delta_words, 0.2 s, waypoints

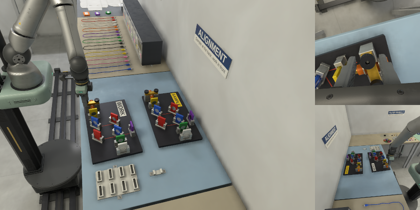R -321 784 865, 0 100 0, -10 0 100, 38. Base. Camera 869, 4 67 74, 100 -7 0

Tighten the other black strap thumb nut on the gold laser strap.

R right 0 ccw 32 close 3 B500500500
